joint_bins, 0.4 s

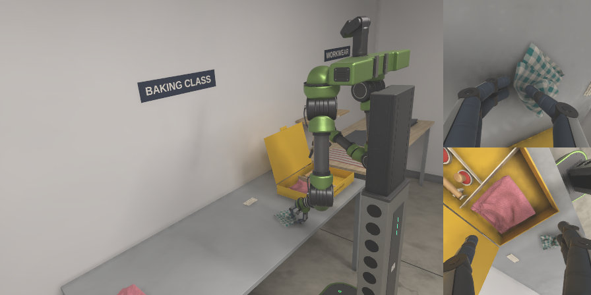R joints 15 -16 128 -2 -69 -160, 425 -294 265, 13 15 -98, -86 52 -3, 126, tips 0 -75 145, 12 74 146, -12 74 147. L joints -60 -20 83 -76 -58 -70, 338 60 32, 42 0 -91, 90 13 42, 25, tips 0 22 146, 12 -20 147, -12 -20 147. Torso joints 817. Base. Camera -569 1332 1040, 73 -61 -32, -66 -74 -10

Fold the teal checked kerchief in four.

128 128 128 128 128 128 255 128 128 128 128 128 128 128 128 128 116 121 139 129 116 130 49 128 128 128 128 128 128 128 128 128 128 128 128 128
